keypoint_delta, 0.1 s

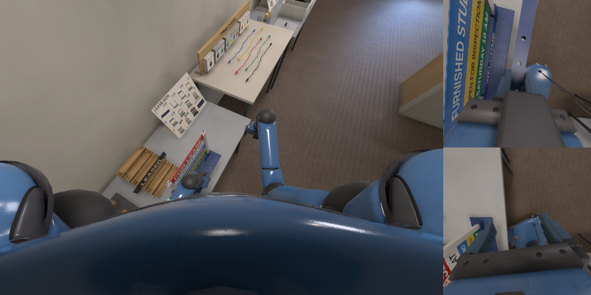R 184 735 416, -2 99 14, 94 7 -32, 94. L -94 850 211, 19 92 34, 89 -1 -47, 27. Base. Camera 1039, 0 90 43, 100 0 0

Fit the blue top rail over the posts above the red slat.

R500500500 L503446526476501509524500484 B500500500
